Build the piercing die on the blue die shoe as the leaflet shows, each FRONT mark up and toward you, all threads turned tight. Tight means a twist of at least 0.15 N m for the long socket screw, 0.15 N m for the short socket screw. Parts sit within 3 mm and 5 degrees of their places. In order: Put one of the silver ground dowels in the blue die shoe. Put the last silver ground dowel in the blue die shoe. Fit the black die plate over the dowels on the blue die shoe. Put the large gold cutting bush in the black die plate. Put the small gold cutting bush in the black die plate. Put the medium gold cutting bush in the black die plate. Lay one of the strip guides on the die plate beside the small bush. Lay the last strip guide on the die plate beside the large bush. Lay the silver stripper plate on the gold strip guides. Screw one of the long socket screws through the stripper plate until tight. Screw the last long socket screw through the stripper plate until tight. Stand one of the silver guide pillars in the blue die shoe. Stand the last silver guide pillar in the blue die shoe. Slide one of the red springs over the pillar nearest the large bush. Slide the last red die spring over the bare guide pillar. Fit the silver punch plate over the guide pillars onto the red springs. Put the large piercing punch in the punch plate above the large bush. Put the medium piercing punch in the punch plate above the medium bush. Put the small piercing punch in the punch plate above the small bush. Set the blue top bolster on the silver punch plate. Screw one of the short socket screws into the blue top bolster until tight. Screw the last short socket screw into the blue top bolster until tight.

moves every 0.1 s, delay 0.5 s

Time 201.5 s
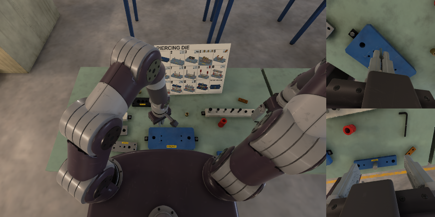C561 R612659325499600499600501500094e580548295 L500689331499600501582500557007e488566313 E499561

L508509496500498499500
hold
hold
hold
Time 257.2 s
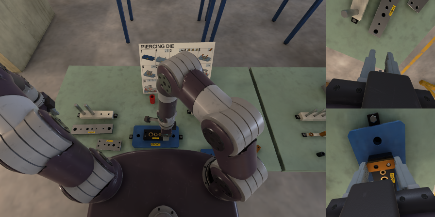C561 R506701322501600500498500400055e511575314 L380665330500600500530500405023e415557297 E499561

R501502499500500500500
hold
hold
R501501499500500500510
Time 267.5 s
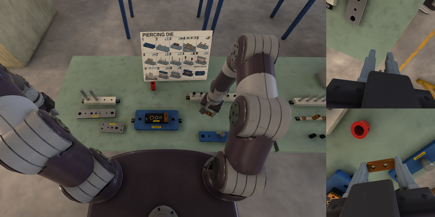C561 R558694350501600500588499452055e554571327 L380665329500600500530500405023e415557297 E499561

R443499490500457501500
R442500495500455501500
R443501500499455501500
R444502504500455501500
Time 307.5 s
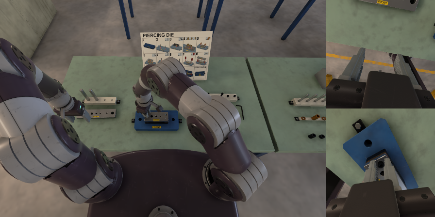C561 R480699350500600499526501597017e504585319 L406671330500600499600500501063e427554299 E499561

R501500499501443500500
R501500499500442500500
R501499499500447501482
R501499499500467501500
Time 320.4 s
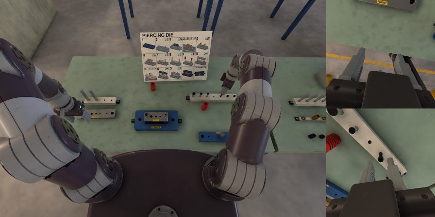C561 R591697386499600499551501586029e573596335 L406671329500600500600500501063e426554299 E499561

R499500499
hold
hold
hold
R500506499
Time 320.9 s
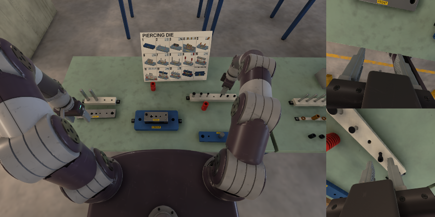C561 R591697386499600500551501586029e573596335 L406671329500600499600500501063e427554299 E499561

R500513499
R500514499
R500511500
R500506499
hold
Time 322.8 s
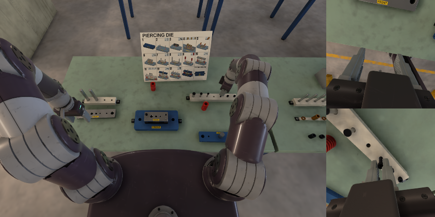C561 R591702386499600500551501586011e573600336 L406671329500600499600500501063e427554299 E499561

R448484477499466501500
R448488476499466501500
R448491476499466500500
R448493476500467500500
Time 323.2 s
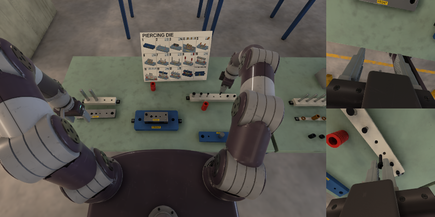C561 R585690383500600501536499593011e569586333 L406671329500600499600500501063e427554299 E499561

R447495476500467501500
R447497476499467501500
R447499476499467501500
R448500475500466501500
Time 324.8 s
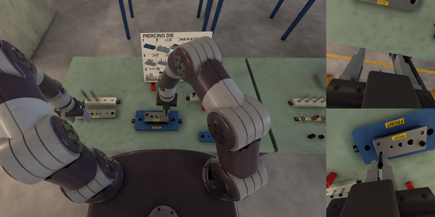C561 R507687350501600500400500508011e521569319 L406672330500600499600500501063e428555299 E499561

R502499499
hold
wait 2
R500504499
R500509499
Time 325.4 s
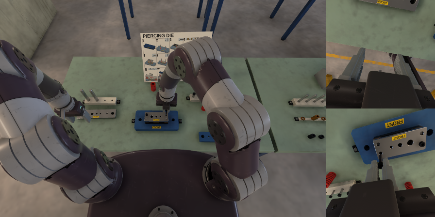C561 R506687350500600500400500507011e521569319 L406672330500600499600500501063e427555299 E499561

R500508499
R501505499
hold
R501500499
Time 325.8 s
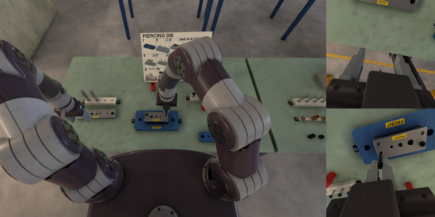C561 R507687350500600501400500507011e521568319 L406672330500600500600500501063e427555299 E499561

hold
hold
R501511499
R501522499
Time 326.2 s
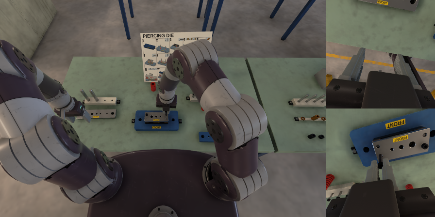C561 R506691350500600500400500507011e520571320 L406672330500600499600500501063e427555299 E499561

R501521499
R501514499
R501507499
hold
hold
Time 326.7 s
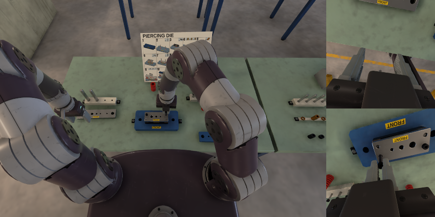C561 R506693350500600500400500507011e519573321 L406672330500600500600500501063e427555299 E499561

hold
R500500499500525501500
R500500499500550501500
R500500499500557500500
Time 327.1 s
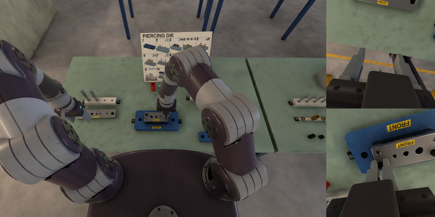C561 R506700349500600500400500507011e518579323 L406672330500600500600500501063e427555299 E499561

R501500499500558500500
R501500499500558501500
R501500499500558500500
R501500499500558500500
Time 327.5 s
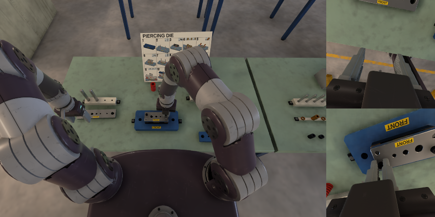C561 R506700350500600501403500523011e518579323 L406672330500600499600500501063e427555299 E499561

R501500499500558500500
R501500499500558500500
R501500499500558500500
R501500499500557500500
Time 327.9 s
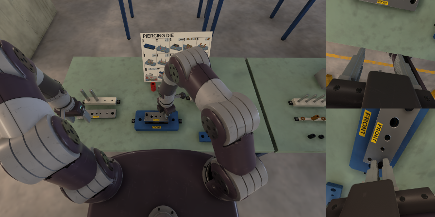C561 R506700350501600500456500590011e518579323 L406672330500600500600500501063e427555299 E499561

R501500499501558500500
R501500499501558500500
R501500499500558500500
R501500499500557501500
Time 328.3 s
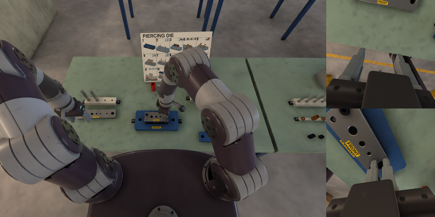C561 R506700350502600499543500590011e518579323 L406672330500600499600500501063e427555299 E499561

R501500499501557500500
R501500499500557500500
R501500498500558501500
R501500498500558500500
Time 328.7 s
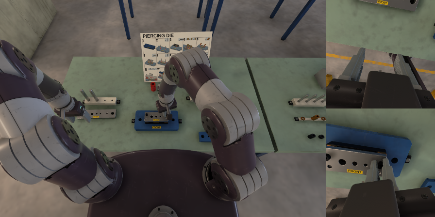C561 R506700350502600499597499523011e518580323 L406672330500600500600500501063e427555299 E499561

R501500498500558500500
R501500498500557500500
R501500498500558500500
R501500498500558500500
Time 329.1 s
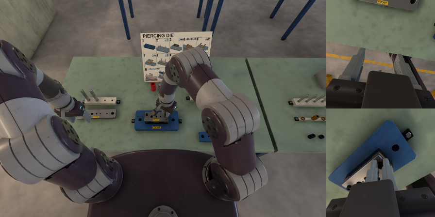C561 R507700350500600498579498439011e519580324 L406672330500600500600500501063e427555299 E499561

R501500499500554500510
R501500499500533500506
R500500499500511500500
hold
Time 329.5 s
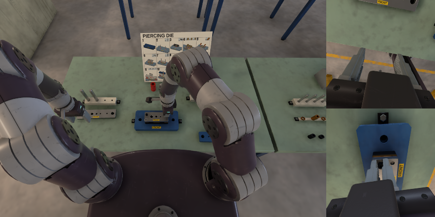C561 R507700350499600498502498400011e519579323 L406672330500600499600500501063e427555299 E499561

R501499499
hold
hold
R501499499500475499500
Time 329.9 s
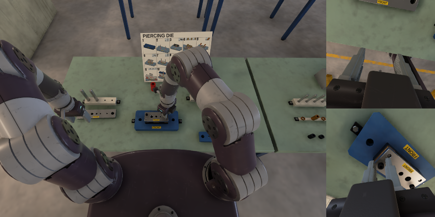C561 R507700350499600499434499425020e519579324 L406672330500600500600500501063e427555299 E499561

R501498499500450499500
R501498500500443499500
R501498500501442500500
R501499499500443501500
R501499499500442500500
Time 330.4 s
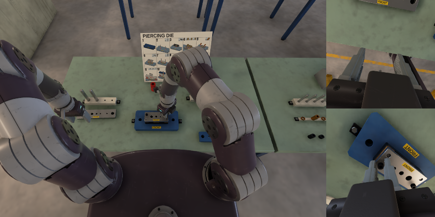C561 R507700349499600499433499425017e519579323 L406672330500600499600500501063e427555299 E499561

R501499499500441500500
R501498499500443500500
R501499499500443500500
R501499499500442500500
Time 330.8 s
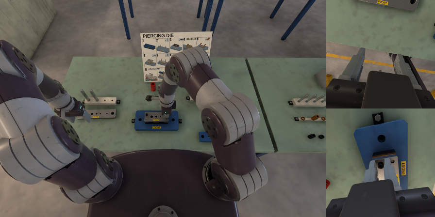C561 R507700350500600500521500402017e519579323 L406672330500600499600500501063e427555299 E499561

R501499499500442500500
R501499499500442500500
R501500499500442500500
R501500499500442500500
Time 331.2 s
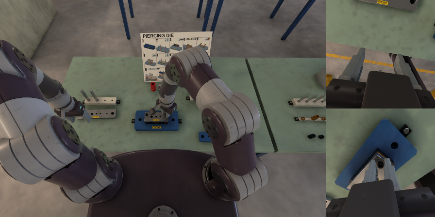C561 R507699350500600500584500445017e519579323 L406672330500600499600500501063e427555299 E499561

R501499499500442500500
R501499499500442500500
R501499499500443500500
R501499499500442500500
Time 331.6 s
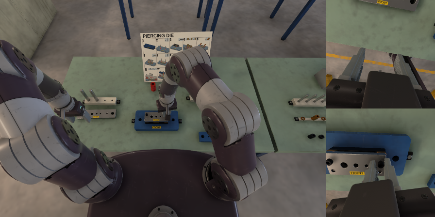C561 R506699350500600500591500542017e519579323 L406672330500600499600500501063e427555299 E499561

R501499500500441500500
R501499500501442500500
R501499499501443500500
R501499498500442500500
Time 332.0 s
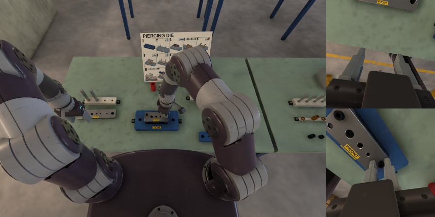C561 R507699350500600499534501594017e519579323 L406672330500600499600500501063e427555299 E499561

R501500499500441500500
R501500500500446500482
R501499499500467500500
R501499499500489500500
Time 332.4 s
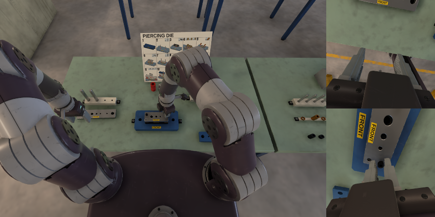C561 R507699350500600499439501579017e519579323 L406672330500600499600500501063e427555299 E499561

hold
hold
hold
R501499499500525501500
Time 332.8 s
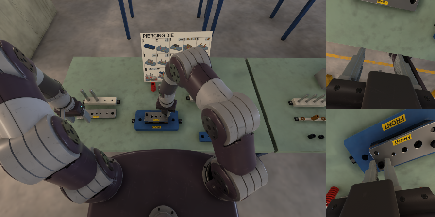C561 R507699350501600499400501509011e519579323 L406672330500600499600500501063e427555299 E499561

R501499499500550501500
R501499499500557500500
R501499499500558499500
R501499499500558499500
R501499499500558500500
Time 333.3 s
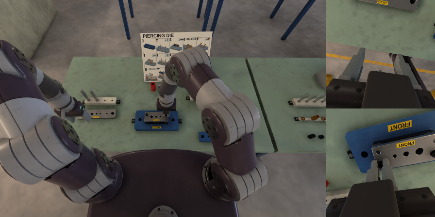C561 R507699350501600499400501505011e519579323 L406672330500600499600500501063e427555299 E499561

R501499499500558500500
R501499499500557500500
R501499499500558500500
R501499499500558500500
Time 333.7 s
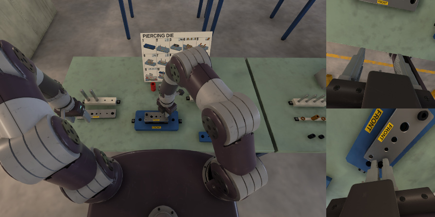C561 R507700350500600499436501577011e519579323 L406672330500600499600500501063e427555299 E499561

R501499499501559500500
R501499499501558500500
R501499499500558500500
R501499499500558500500
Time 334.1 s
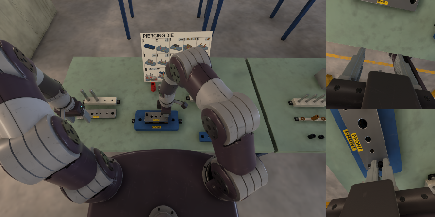C561 R507700350500600499520501598011e519579323 L406672330500600499600500501063e427555299 E499561

R501499499500558500500
R501499499500558500500
R501499499500558500500
R501499499501557500500
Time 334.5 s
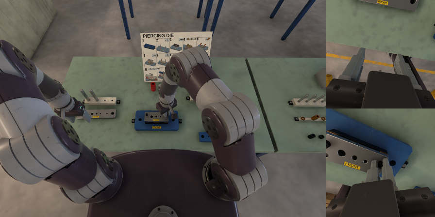C561 R507700350501600500589500545011e519579323 L406672330500600499600500501063e427555299 E499561

R501499499501558500500
R501499499500558500500
R501499499500559500500
R501499499501558500500
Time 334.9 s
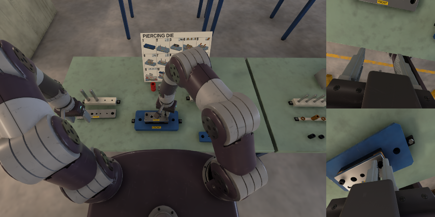C561 R507700350501600499591499458011e519579323 L406672330500600499600500501063e427555299 E499561

R501499499501558500500
R501499499500553500510
R501499499500532500507
R501499499501511500500
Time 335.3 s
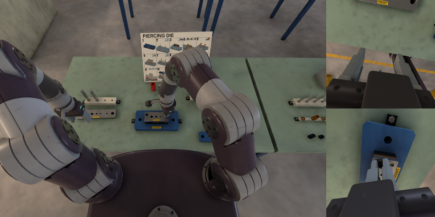C561 R507700350501600499524499403011e519579323 L406672330500600499600500501063e427555299 E499561

hold
R501499499500500500500
hold
hold
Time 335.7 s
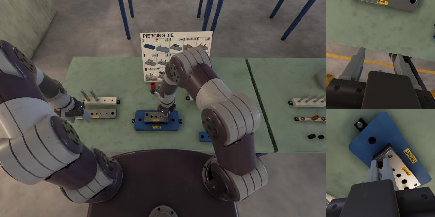C561 R506700350500600499441499419018e519579323 L406672330500600499600500501063e427555299 E499561

R501499499500475500500
R501499499500450500500
R501499499500442500500
R501500499500442500500
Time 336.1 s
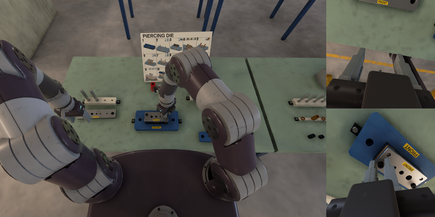C561 R507700350500600499433500426018e519579323 L406672330500600500600500501063e427555299 E499561

R501500499500442501500
R501499499500442501500
R501499499500442500500
R501499499500442500500
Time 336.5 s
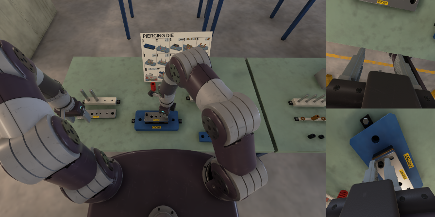C561 R507700350501600499476499403018e519579323 L406672330500600499600500501063e427555299 E499561

R501499499500441500500
R501499499500442500500
R501499499500442500500
R501499499500442500500
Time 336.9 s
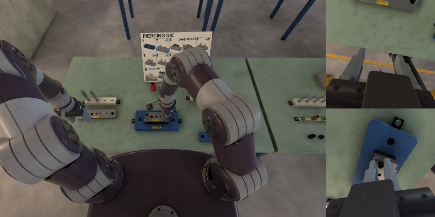C561 R507700350500600500561500421018e519579323 L406672330500600499600500501063e427555299 E499561

R501500499500443500500
R501500499500442500500
R501499499500442500500
R501499499500441500500
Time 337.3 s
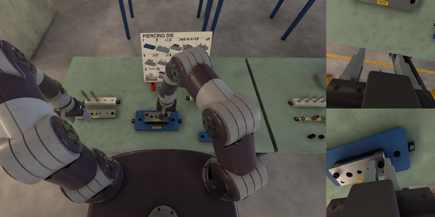C561 R507700350500600499599500511018e519579323 L406672330500600499600500501063e427555299 E499561

R501499499500441500500
R501499499500443500500
R501499499501442500500
R501499499501442500500
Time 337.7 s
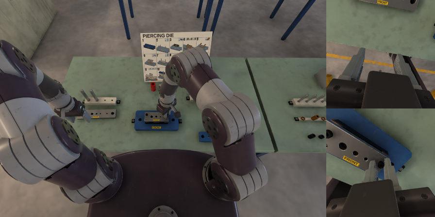C561 R507700350500600499564501577018e519579323 L406672330500600499600500501063e427555299 E499561

R501499499500443500500
R501499499500442500500
R501500500500442500500
R501500499500446500482
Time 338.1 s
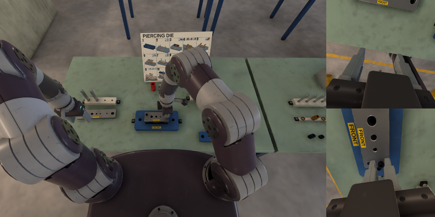C561 R507700350500600499478501598018e519579323 L406672330500600499600500501063e427555299 E499561

R501499499500468500500
R501499499500489500500
R501499499
hold
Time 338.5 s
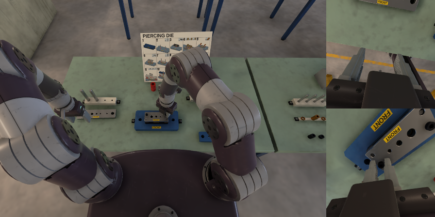C561 R507700350500600499410501544018e519579323 L406672330500600499600500501063e427555299 E499561

hold
R501499499500525500500
R501499499500550500500
R501499499500557500500
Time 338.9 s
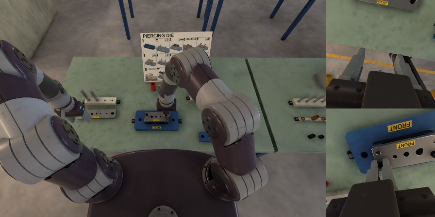C561 R507700350501600499400501505011e519579323 L406672330500600499600500501063e427555299 E499561

R501499499500557500500
R501499499501557500500
R501499499501559500500
R501499499500558500500
R501499499500558500500
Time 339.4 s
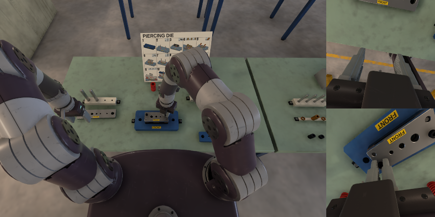C561 R507700350500600499415501552010e519579323 L406672330500600499600500501063e427555299 E499561

R501499499500559500500
R501499499500559501500
R501499499500558501500
R501499499500557500500
